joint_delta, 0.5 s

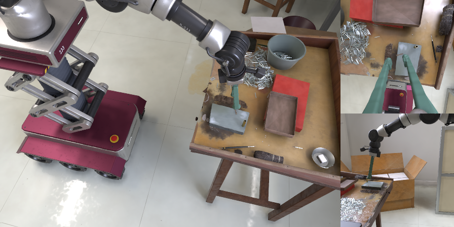R joints 8 74 -3 40 14 54 -29, 805 -74 92, 21 12 -97, 24 -97 -7, 33. Torso joints 173. Camera 716 -628 836, -14 51 -85, 97 23 -2

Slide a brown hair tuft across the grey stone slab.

R486517493478479487460500
